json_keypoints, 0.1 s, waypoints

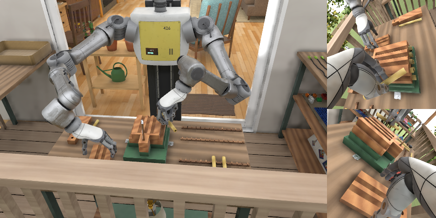R 726 -189 872, -1 0 -100, -9 100 0, 96, tips 9 -5 134, 25 107 135, 7 107 135, -11 107 131. L 603 80 946, -4 4 -100, -50 87 6, 9, tips 17 -39 135, 26 -64 135, 7 -64 135, -11 -46 62. Base. Camera 1417 153 1574, -81 -9 -57, -9 100 -3
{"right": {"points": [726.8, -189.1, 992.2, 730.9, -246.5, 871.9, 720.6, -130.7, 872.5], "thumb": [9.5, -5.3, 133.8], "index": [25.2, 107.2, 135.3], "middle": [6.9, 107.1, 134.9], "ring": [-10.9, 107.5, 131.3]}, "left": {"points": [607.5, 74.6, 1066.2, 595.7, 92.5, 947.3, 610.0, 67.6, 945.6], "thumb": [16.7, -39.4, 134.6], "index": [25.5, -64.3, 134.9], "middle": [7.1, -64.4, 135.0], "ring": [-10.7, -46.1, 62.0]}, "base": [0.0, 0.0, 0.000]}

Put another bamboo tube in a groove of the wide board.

{"right": {"points": [727.6, -189.8, 989.4, 732.6, -247.3, 869.3, 722.2, -131.7, 869.6], "thumb": [9.4, -5.9, 133.8], "index": [25.3, 107.1, 135.3], "middle": [6.9, 106.9, 134.9], "ring": [-10.9, 108.0, 131.1]}, "left": {"points": [594.2, -0.6, 1072.4, 589.3, 14.9, 953.1, 592.7, -4.8, 952.1], "thumb": [17.3, -47.6, 131.9], "index": [24.9, -61.9, 134.3], "middle": [6.9, -61.3, 133.9], "ring": [-10.7, -45.2, 62.0]}, "base": [0.1, -0.3, 0.000]}
